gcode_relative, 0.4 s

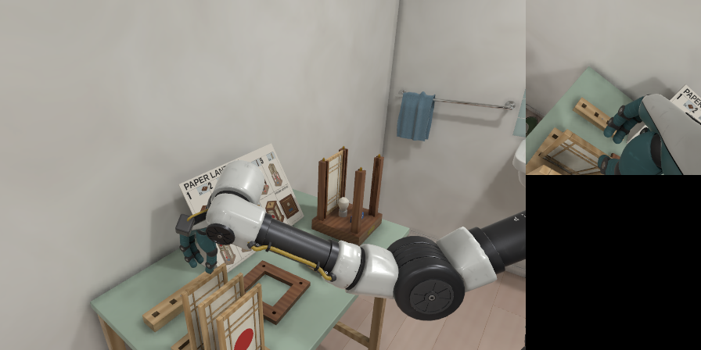R 677 -205 261, 0 0 -100, 88 -48 0, 22, tips 15 28 125, 24 65 125, 6 65 125, -10 40 66, -21 39 59. Base. Camera 430 318 714, 20 -88 -43, -98 -20 -4

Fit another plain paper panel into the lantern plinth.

G91 G1 X-0.4 Y0.5 Z-4.8 A-0.1 B-0.2 C-0.2 S22.2
